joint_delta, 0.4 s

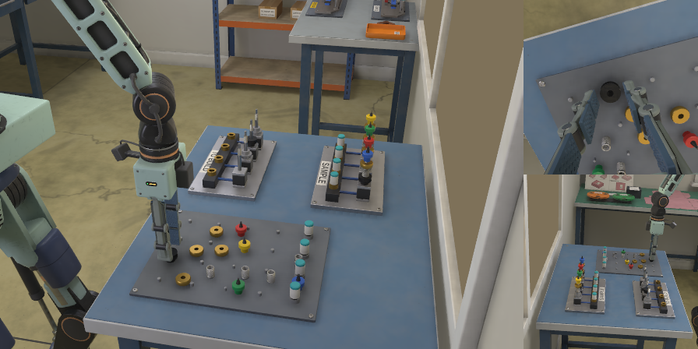R joints 24 38 27 120 -34 29 21, 442 -7 34, 0 0 -100, -13 99 0, 37. Torso joints 397. Base. Camera 863 -750 673, -27 82 -51, 95 31 0

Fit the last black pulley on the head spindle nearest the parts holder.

R486514483500487481512500 B500500500
